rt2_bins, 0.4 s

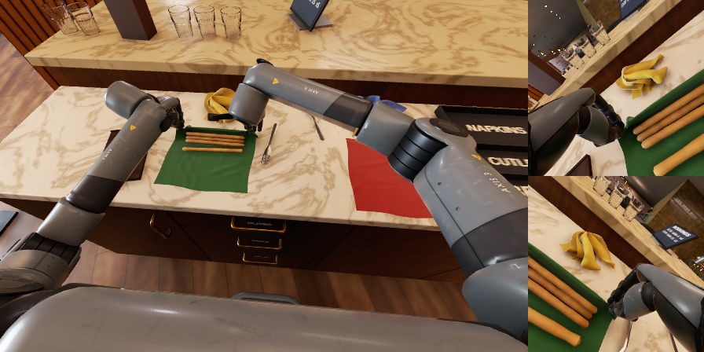R 628 92 49, 11 0 -99, 99 1 11, 0, tips 15 39 124, 24 51 125, 6 50 125, -13 48 121. L 627 329 49, 12 1 -99, -99 -1 -12, 0, tips 15 -40 124, 24 -50 125, 6 -50 125, -13 -48 121. Base. Head 5 56. Camera 121 6 529, 56 5 -83, 8 -100 0

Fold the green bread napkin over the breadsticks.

0 127 128 129 128 127 128 255 128 128 128 128 128 128 128 128 128 128 128 128 127 128 129 128 127 128 255 128 128 128 128 128 128 128 128 128 128 128 128 128 128 128 128 128
